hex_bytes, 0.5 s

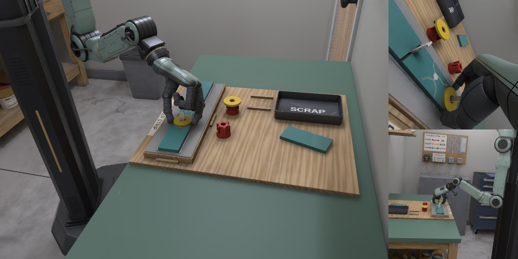R -69 501 774, -11 88 -46, 96 -2 -28, 31, tips 19 22 149, 19 92 150, 8 52 89, -13 48 79. Camera 555, -4 57 82, 100 7 0

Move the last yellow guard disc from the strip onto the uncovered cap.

79D804747800800800E1280F8587F580F7767F48017FA7B38008017C4
